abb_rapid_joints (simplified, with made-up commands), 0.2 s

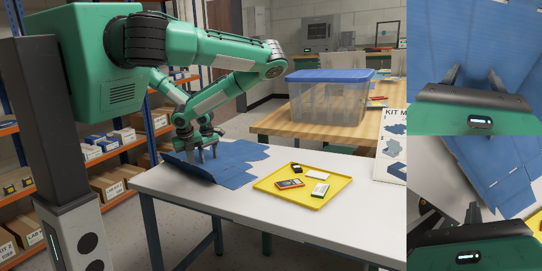R joints 78 20 -128 121 38 -63 64, 373 -48 104, 22 11 -97, 83 -55 13, 0. L joints 74 10 -124 69 86 -50 -33, 585 49 15, 0 0 -100, -99 15 0, 69. Torso joints 824. Base. Camera -438 -880 590, 70 65 -31, 66 -75 -9
T_ROB_R: MoveAbsJ [77.8,19.8,-128.5,120.8,38.3,-62.6,64.3], v10, fine, tool0;
T_ROB_R: g_MoveTo 0.0;
T_ROB_L: MoveAbsJ [73.7,9.6,-124.1,69.1,85.8,-50.3,-32.7], v10, fine, tool0;
T_ROB_L: g_MoveTo 69.4;
Set_torso [823.6];
Set_base [0.0,0.0,0.0];

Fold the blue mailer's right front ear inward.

T_ROB_R: MoveAbsJ [75.2,25.3,-128.6,121.4,38.5,-60.0,41.4], v200, fine, tool0;
T_ROB_R: g_MoveTo 0.3;
T_ROB_L: MoveAbsJ [72.8,9.3,-124.6,68.4,85.1,-49.4,-32.5], v30, fine, tool0;
T_ROB_L: g_MoveTo 70.0;
Set_torso [822.7];
Set_base [0.0,0.1,0.0];
